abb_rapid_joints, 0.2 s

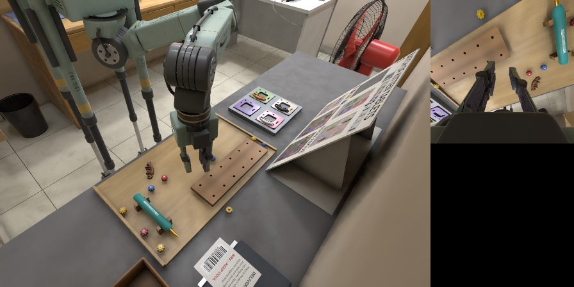R joints -42 110 84 97 -111 -93 -34, 723 -80 84, 0 1 -100, -38 -92 -1, 28. Torso joints 571. Base. Camera 996 -302 520, -48 50 -72, 70 72 3
MoveAbsJ [-42.1,110.4,84.1,97.1,-110.9,-93.5,-34.2], vmax, fine, tool0;
g_MoveTo 28.0;
Set_torso [570.9];
Set_base [0.0,0.0,0.0];

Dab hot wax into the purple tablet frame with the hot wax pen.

MoveAbsJ [-35.1,109.3,84.7,94.7,-109.7,-93.3,-49.3], vmax, fine, tool0;
